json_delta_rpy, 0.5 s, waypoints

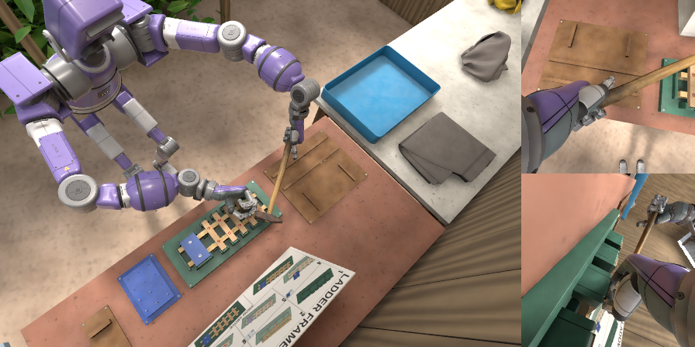R 753 7 865, 96 -22 -14, 23 97 4, 0, tips 17 40 106, 19 51 108, 7 44 68, -10 41 60. L 648 264 872, -45 -53 -72, -71 -28 64, 0, tips 64 -96 78, 22 -38 63, 5 -41 52, -12 -41 47. Base. Camera 903 -226 1770, -23 37 -90, 75 65 8

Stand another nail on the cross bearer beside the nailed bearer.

{"right": {"position": {"x": 0.1, "y": 0.1, "z": -12.3}, "thumb": {"thumb_x": 1.0, "thumb_y": 1.5, "thumb_z": -1.4}, "index": {"index_x": 0.8, "index_y": -1.7, "index_z": -1.6}, "middle": {"middle_x": 0.0, "middle_y": 0.0, "middle_z": -0.2}, "ring": {"ring_x": 0.0, "ring_y": 0.0, "ring_z": -0.1}}, "left": {"position": {"x": 0.4, "y": -0.1, "z": 0.9}, "rotation": {"roll": -0.9, "pitch": -0.6, "yaw": 0.0}, "thumb": {"thumb_x": 0.4, "thumb_y": 0.9, "thumb_z": 1.1}, "index": {"index_x": 0.2, "index_y": -1.1, "index_z": -4.3}, "middle": {"middle_x": -0.4, "middle_y": -3.4, "middle_z": -0.1}, "ring": {"ring_x": -0.1, "ring_y": -1.3, "ring_z": -1.0}}, "base": {"forward": 0.0, "left": -0.1, "turn_left": 0.0}}
